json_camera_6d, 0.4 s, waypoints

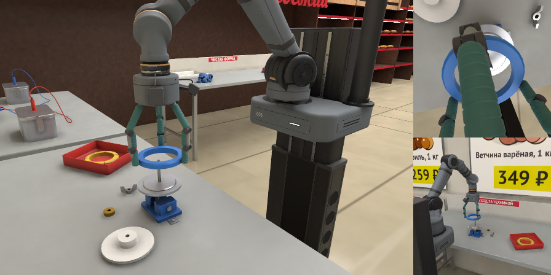R -111 48 706, 0 94 33, -92 -13 37, 116. Base. Camera 444, 1 -94 -34
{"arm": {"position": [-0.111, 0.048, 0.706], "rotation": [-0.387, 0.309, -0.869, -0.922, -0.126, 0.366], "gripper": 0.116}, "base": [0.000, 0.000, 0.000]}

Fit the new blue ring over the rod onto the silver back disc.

{"arm": {"position": [-0.120, 0.095, 0.734], "rotation": [-0.389, 0.313, -0.866, -0.921, -0.138, 0.364], "gripper": 0.113}, "base": [0.000, 0.001, 0.000]}
